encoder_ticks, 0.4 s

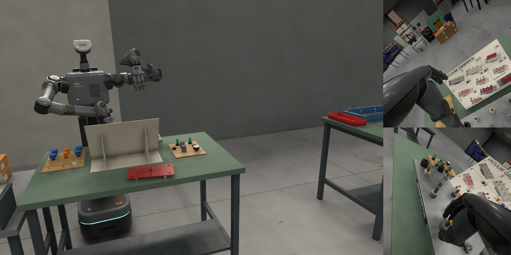R joints 69 27 -98 121 21 -68 86, 366 147 87, 0 1 -100, 77 64 0, 29, tips 17 24 124, 26 69 124, 6 70 124, -13 41 58. L joints 18 91 16 133 86 -88 48, 476 299 426, 0 0 -100, -100 0 0, 96, tips 17 13 122, 29 -106 123, 6 -107 125, -18 -107 121. Torso joints 706. Base. Camera 2308 20 692, -90 32 -29, 34 94 -4
2829,2359,937,3424,2288,1274,3025,29,17,24,124,26,69,124,6,70,124,-13,41,58,2248,3087,2225,3561,3027,1052,2595,96,17,13,122,29,-106,123,6,-107,125,-18,-107,121,706,0,0,2048

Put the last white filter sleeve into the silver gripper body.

2862,2437,983,3510,2350,1257,2997,38,17,19,124,26,73,124,6,74,124,-13,40,67,2250,3089,2222,3562,3027,1054,2597,96,17,13,122,29,-106,123,6,-107,125,-18,-107,121,707,0,0,2048
